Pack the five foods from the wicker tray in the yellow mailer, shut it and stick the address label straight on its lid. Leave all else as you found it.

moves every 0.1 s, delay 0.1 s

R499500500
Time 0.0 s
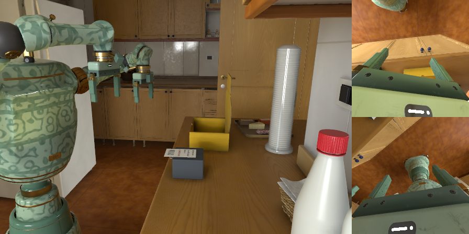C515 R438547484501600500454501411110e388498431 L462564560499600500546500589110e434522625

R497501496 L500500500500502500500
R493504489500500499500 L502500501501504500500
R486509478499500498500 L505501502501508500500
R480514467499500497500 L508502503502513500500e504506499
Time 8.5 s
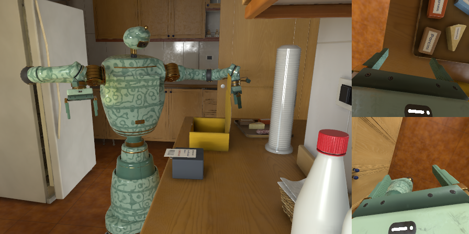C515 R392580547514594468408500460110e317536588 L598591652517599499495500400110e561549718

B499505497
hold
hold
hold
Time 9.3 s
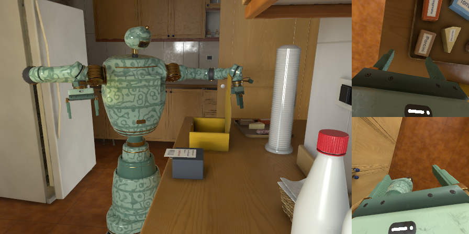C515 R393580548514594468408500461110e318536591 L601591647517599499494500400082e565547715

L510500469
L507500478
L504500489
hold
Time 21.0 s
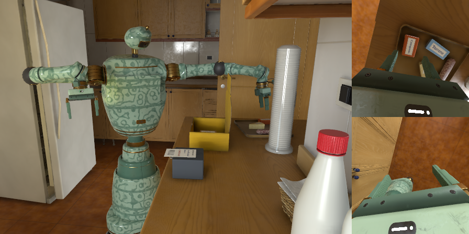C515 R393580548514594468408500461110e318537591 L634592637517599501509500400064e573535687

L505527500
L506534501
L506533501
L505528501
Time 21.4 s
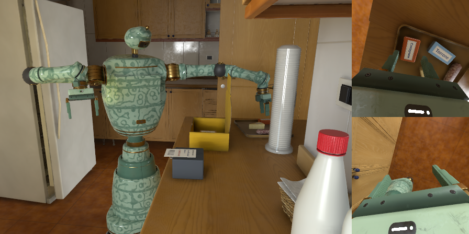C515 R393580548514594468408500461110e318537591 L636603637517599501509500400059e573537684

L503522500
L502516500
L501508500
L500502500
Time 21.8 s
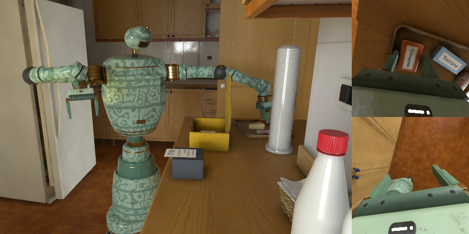C515 R393580548514594468408500461110e318537591 L637613637517599501509500400059e574541681

hold
hold
L500500500500500500497
L500500500500500500496
hold
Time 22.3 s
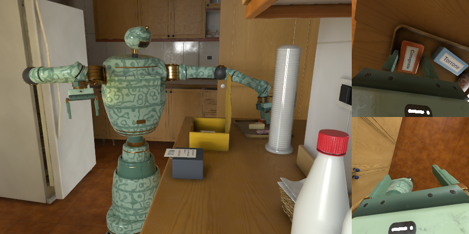C515 R393580548514594468408500461110e318537591 L637614637517599501509500400058e574541680

L500499501500500500497
hold
L500499500500500500497
hold
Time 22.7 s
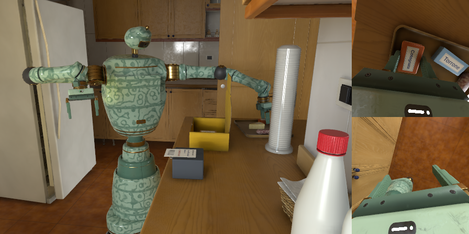C515 R393580548514594468408500461110e318537591 L637614637517599501509500400052e574541680

L499500500500500500497
hold
hold
L500498501500500500497
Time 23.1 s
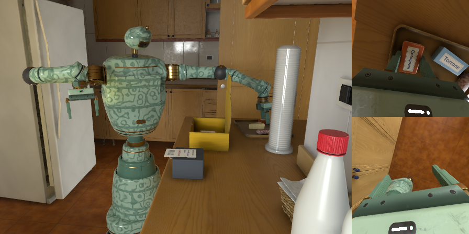C515 R393580548514594468408500461110e318537591 L637614637517599501509500400047e574541680

L499492501
L497483500
L491473501
L483466502500501500497
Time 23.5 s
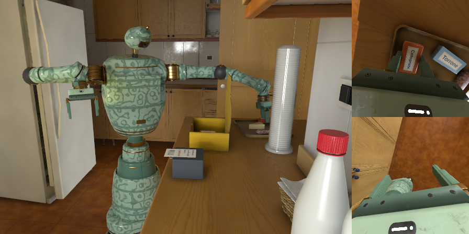C515 R393580548514594468408500461110e318537591 L637610637517599501509500400045e574540682

L470467504499502501496
L459471506499502502500
L452474506499502502500
L450475504498503502500
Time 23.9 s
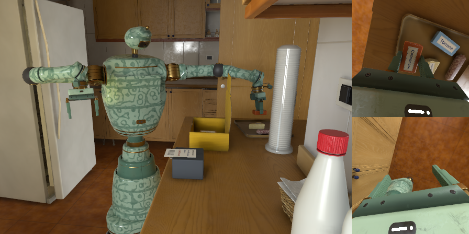C515 R393580548514594468408500461110e318537591 L625597638516599500507499400042e572538695

L449476502498503503500
L449478500498503503500
L448480498499503503500
L448482496499503503500
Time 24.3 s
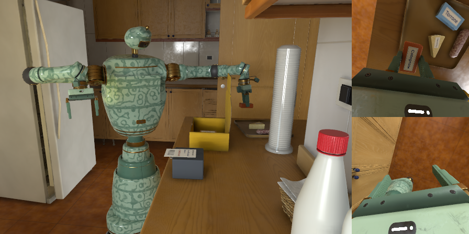C515 R393580548514594468408500461110e318537591 L604587639514599496503496400042e569541707

L447484493499503502500
L447487490499503502500
L447489485499503502500
L448492480499503502500
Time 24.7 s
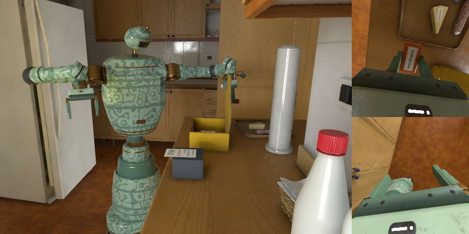C515 R393580548514594468408500461110e318537591 L582580636512599494498494400042e568541710

L450495476500503502500
Re500501500 L452497471500503501500e509483467
L455500466500503501500e508479459
L458501462500502500500e506475452
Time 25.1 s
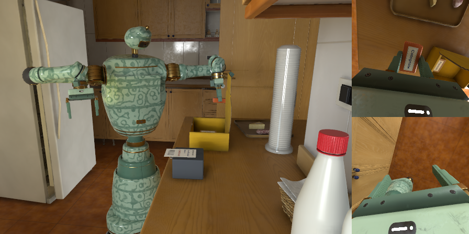C515 R393580548514594468408500461110e318537591 L561578626511599493494493400042e571537700

L463505459500502500500e503478447
L468506456500503500500e499481445
L473507452501503500500e495484442
L477507451e490487442
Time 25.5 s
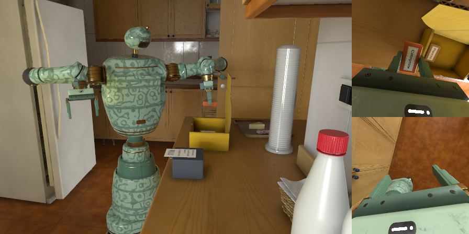C515 R393580548514594468408500461110e318538591 L546580609511599493491494401042e572527678

L481509449501501499500
L484509448501502499500
L487509447500502499500
L490509447500501498500
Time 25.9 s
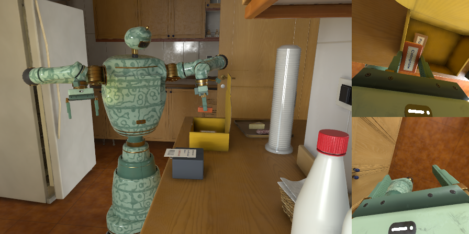C515 R393580548514594468408500461110e318538591 L538584588513599495488497401042e567523653

L493509448501501498500
L495509448501502498500
L497508449501501499500
L498507454501501499500
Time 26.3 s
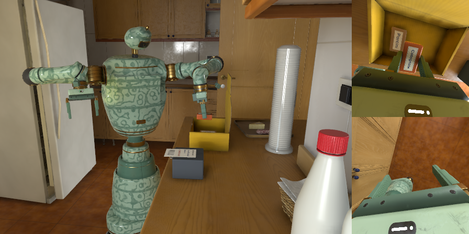C515 R393580548514594468408500461110e318538591 L536588565516599497486499401042e556526633

L499506465
L499504476
L499502488499500499500
hold
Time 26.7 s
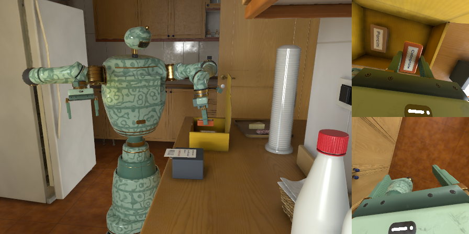C515 R393581548514594468408500461110e318538591 L535590550516599498485501401042e546530621

hold
hold
L502507500
L503517500
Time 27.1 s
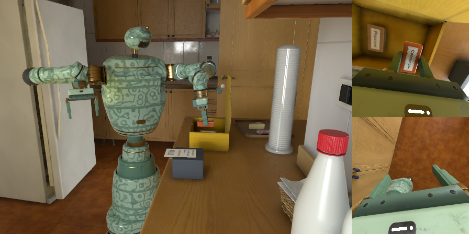C515 R393580548514594468408500461110e318538591 L535590549517598498485500401042e545530620

L504530499
L505537499
L505539499
L504534499
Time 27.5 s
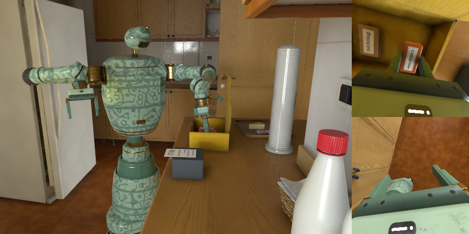C515 R393581548514594468408500461110e318538591 L537602548517598498485500401042e545537619

L502525500
L500517501
L500508501
hold
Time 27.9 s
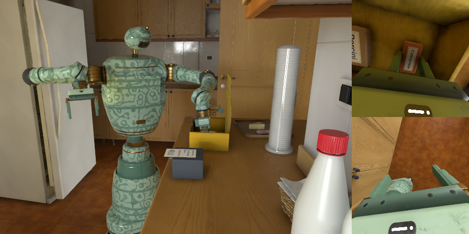C515 R393581548514594468408500461110e318538591 L538614548517598498485500401042e544544619

hold
L500502501500500500510
hold
hold
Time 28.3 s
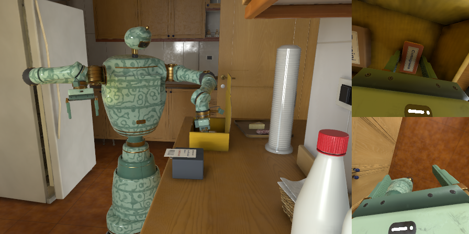C515 R393581548514594468408500461110e318538591 L538615548517598497485500401052e544545619

hold
L500497500
L500491500
L500481500
L500467501e503480502
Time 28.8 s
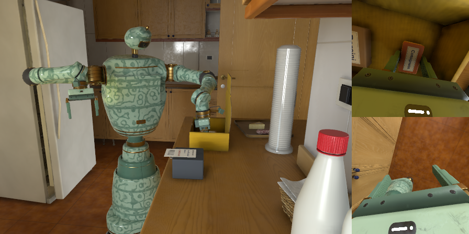C515 R393581548514594468408500461110e318538591 L538613548517598497485500401052e544544619

L499456503e504473504
L499454513501499499500e509469511
L500460527501498498500
L501470541501497498500
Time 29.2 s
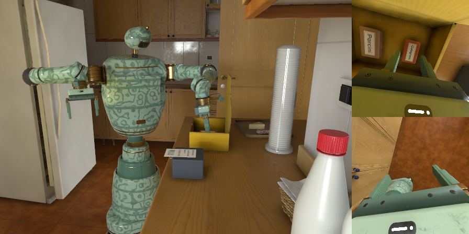C515 R393581548514594468408500461110e318538591 L538597550518598497486500401052e547534621

L502480550502497497500
L504485555502496497500
L506485556502496497500
L509485556502496496500
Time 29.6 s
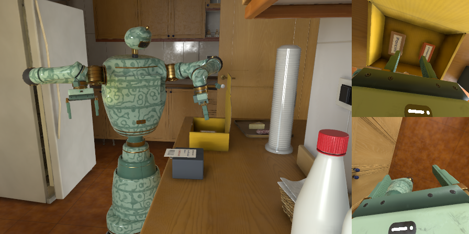C515 R393581548514594468408500461110e318538591 L539587569522598499490501400052e557524635

L511486555502495496500
L513486553502495497500
L516486553503495497500
L520486553502495497500
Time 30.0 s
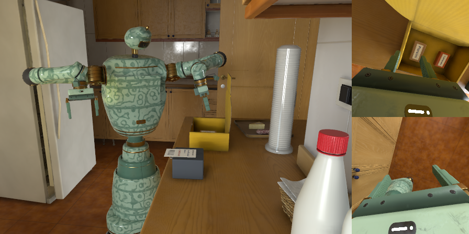C515 R393581548514594468408500461110e318538591 L543581592527596502497503400052e565518653

L523487552502495497500
L527488550502495497500
L530489548501495497500
L534491545501494497500
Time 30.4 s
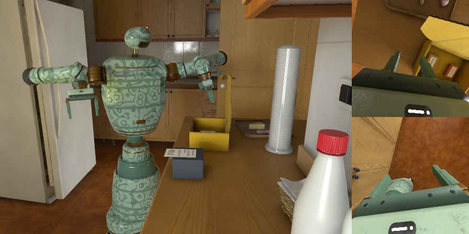C515 R393581548514594468408500461110e318538591 L552575614531595505504504400052e570519674

L539493542501494497500
L545496535501494497500
L549500528501494497500
L553505517500494498500
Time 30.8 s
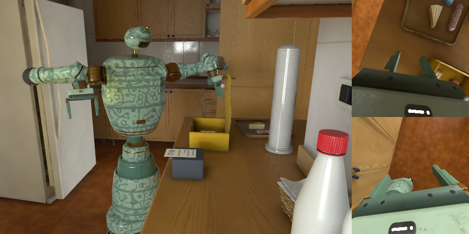C515 R393580548514594468408500461110e318538591 L568572631534594508512504401052e571530695

L554510506500494498500
L551516493500495499500
L548520482499496499500
L543523473498497499500
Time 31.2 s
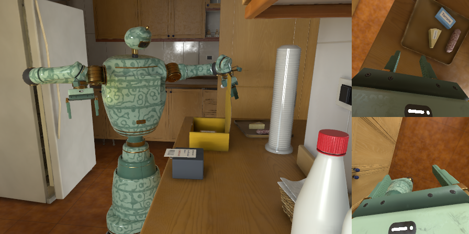C515 R393580548514594468408500461110e318538591 L590576634534593510520503402052e571536700

L538525468498497500500
L532525465498498500500
L526523465498498500500
L519518472
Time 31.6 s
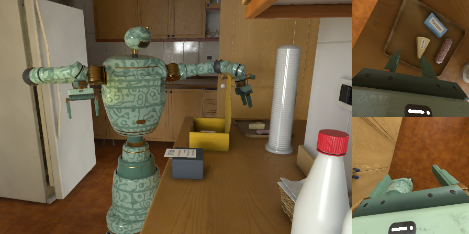C515 R393580548514594468408500461110e318538591 L606586621533594510524502403052e573531686

L512512481
L506506491
L503502497
L501500500499500500500
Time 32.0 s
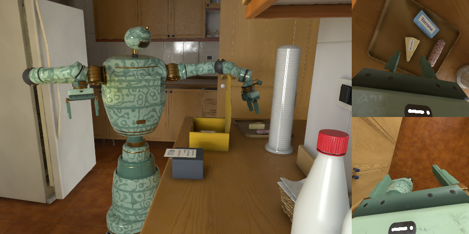C515 R393580548514594468408500461110e318538591 L612592613533594510525501403052e573531676

hold
L500501500500500500507
L502507500
L504516501
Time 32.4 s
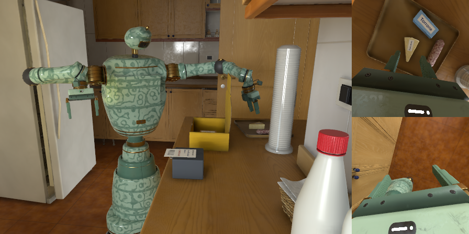C515 R393580548514594468408500461110e318538591 L612592612533594509525500403052e573531676

L506526502
L508534503e500507496
L508533503
L507528502
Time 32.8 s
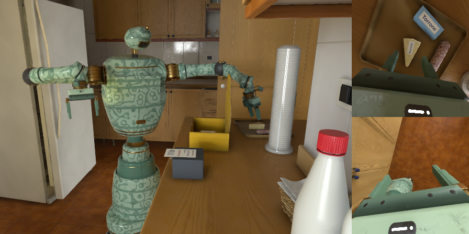C515 R393580548514594468408500461110e318538591 L614603613532594509525501403059e573534675

L506522501
L504516501
L502509501
hold
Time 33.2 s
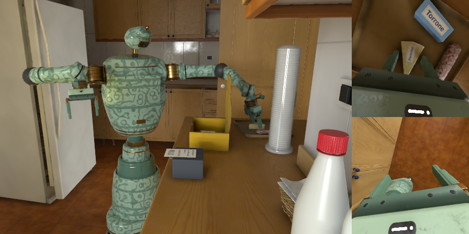C515 R393581548514594468408500461110e318537591 L617613614532594509525501403059e573537672

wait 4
L500499501
hold
hold
L500499500
hold
L500499500500500500497
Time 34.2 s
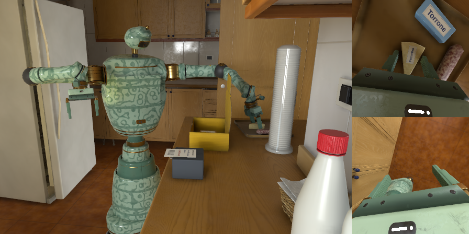C515 R393580548514594468408500461110e318537591 L617613614533594509525501403059e573537672

L500499500500500500496
L500500500500500500497
hold
L499500501500500500497
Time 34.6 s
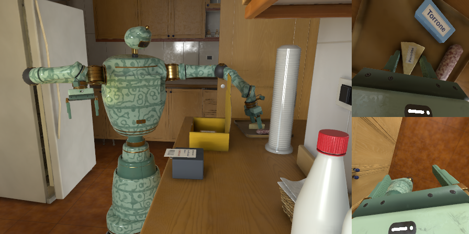C515 R393580548514594468408500461110e318537591 L617613614533594509525501403053e573537672

hold
L500499501500500500497
hold
L500499500499500500497
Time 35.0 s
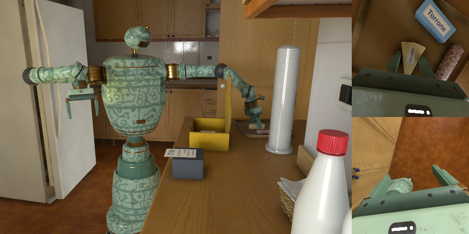C515 R393580548514594468408500461110e318537591 L617613614533594509525501403047e573537672

hold
L500500500500500500497
hold
L499499500
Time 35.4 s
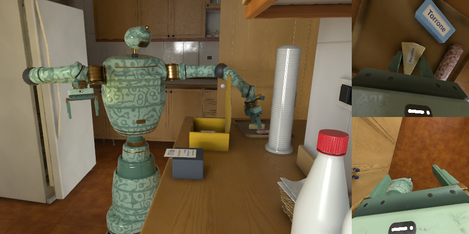C515 R393580548514594468408500461110e318537591 L617613614533594509525500403043e573537673

L498492500
L496484500
L491474503500501500500
L486467508500502501500
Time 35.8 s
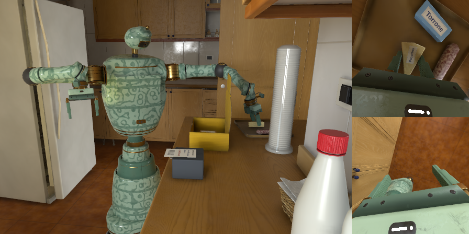C515 R393580548514594468408500461110e318537591 L616609614533594509525500403043e573536674

L478466519499504503500
L470470528499506505500
L465473531499506506500
L462474529500507505500
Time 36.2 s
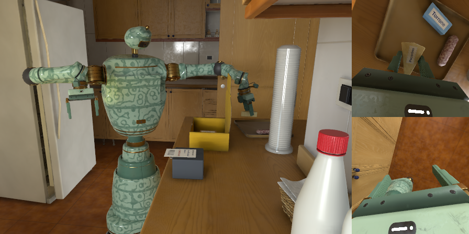C515 R393580548514594468408500461110e318537591 L606595622529596505519500402043e573535687

L459474525500507505500
L456475521499507505500
L453478515499508505500
L451480507499508505500
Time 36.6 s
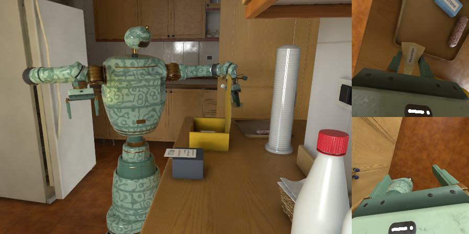C515 R393581548514594468408500461110e318537591 L588585632523597500508498400043e570539702

L450484497500507504500
L449488488500507502500
L452494478500507501500
Re500501500 L456498470499506500500e507476464
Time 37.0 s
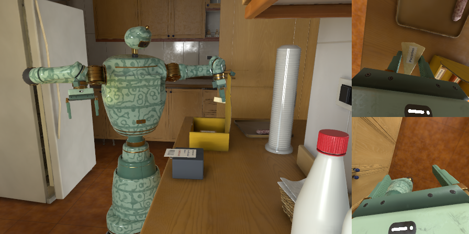C515 R393580548514594468408500461110e318537591 L567579629519598497497498400043e570538702

L461503463500505499500e505471455
L466506458500504497500
L471509454500503497500
L476511452499503496500
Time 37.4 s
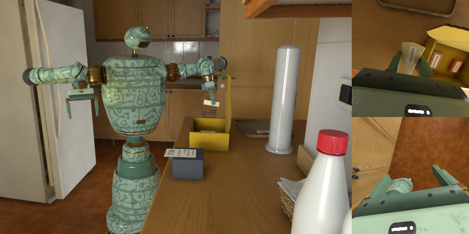C515 R393581548514594468408500461110e318538591 L552580613522597496491498400043e572527683

L481513451499503496500
L484514450500503495500
L487514452500502495500
L491513456500501495500
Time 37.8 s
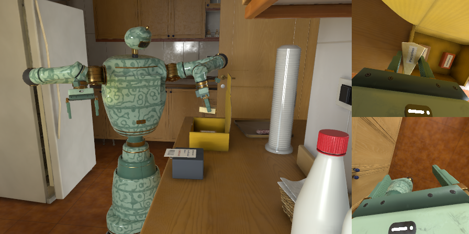C515 R393580548514594468408500461110e318538591 L545586593529596496487500401043e568522658

L494510467499501496500
L496506478499501498500
L498503489499501499500
L499501496
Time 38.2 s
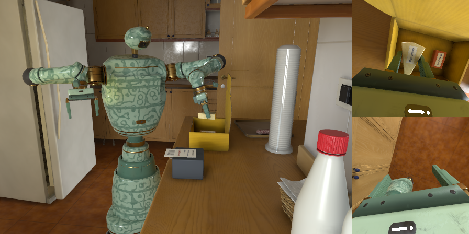C515 R393580548514594468408500461110e318538591 L543590580533594496486500401043e562523643

hold
hold
L500505501
L502513500
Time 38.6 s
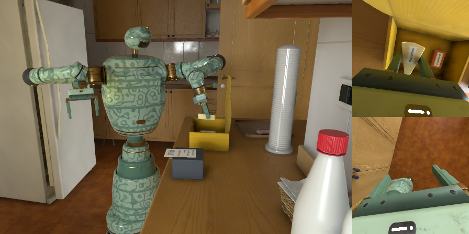C515 R393580548514594468408500461110e318538591 L542590580534594495485500401043e562523642

L503522500
L503529500500499500500
L503528501
L502523500
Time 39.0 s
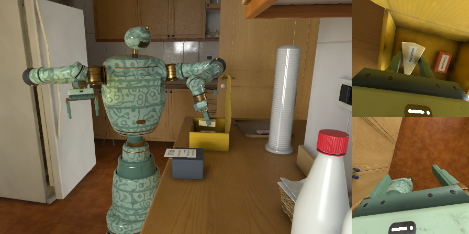C515 R393581548514594468408500461110e318538591 L544601580534594495486500401043e562528641

L501518500
L499513501
L499506501
hold
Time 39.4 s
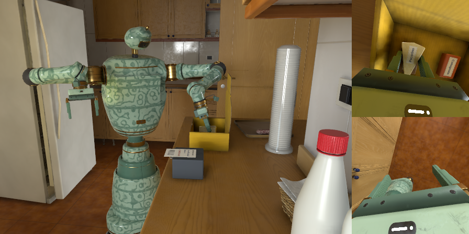C515 R393581548514594468408500461110e318538591 L544608580534594495486500401043e563533640

hold
L500500500500500500520
hold
hold
hold
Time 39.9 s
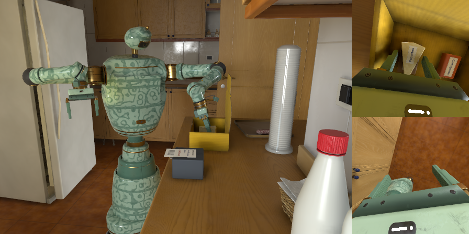C515 R393581548514594468408500461110e318538591 L544608580534594495486500401063e563533640

L500495501
L500488501
L500476501
L500463503
